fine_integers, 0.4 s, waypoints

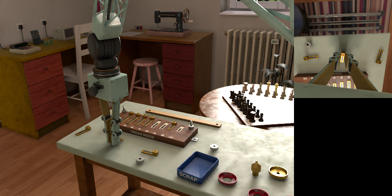R 779 -352 794, 0 0 -100, 99 -17 0, 15. Base. Camera 147 381 1326, 51 -78 -37, -85 -53 -4
77901,-35185,79350,-24016,-20199,26,1475,0,0,0

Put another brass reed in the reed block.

75556,-37783,84508,-26941,-16029,19,821,3,-5,-1
